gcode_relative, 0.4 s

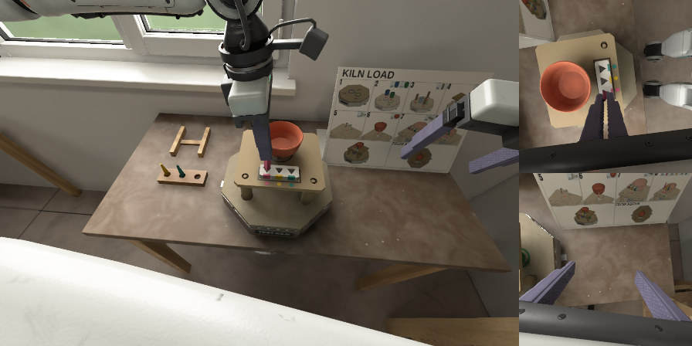R 465 -277 238, 30 -2 -95, -9 -100 0, 112. L 415 64 231, 4 -15 -99, -99 -13 -2, 7. Base. Camera 142 16 523, 59 13 -80, 22 -98 0

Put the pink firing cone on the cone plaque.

T2 G91 G1 X0.3 Y-0.4 Z-11.8 A0.0 B0.0 C0.0 S4.7
